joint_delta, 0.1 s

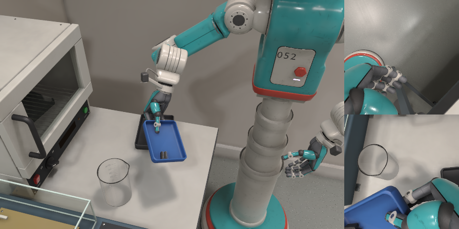R joints 8 54 12 124 44 -91 153, 358 -290 160, 82 34 -46, -15 -66 -74, 0, tips 10 24 82, 14 34 83, 3 33 82, -8 31 80, -19 31 72. L joints 80 46 -98 118 -116 46 -4, 329 12 93, 23 -90 -36, -9 -39 92, 39, tips 10 -6 82, 14 -56 83, 3 -56 83, -8 -56 80, -18 -57 72. Torso joints 356. Camera 845 -122 671, -72 -19 -67, -25 97 -1

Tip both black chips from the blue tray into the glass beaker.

R518536495481493496464500t500525487i498484492m500498499r501496497l501499500 L500500500500500500500501t500501500i500500500m500500500r500500500l500500500
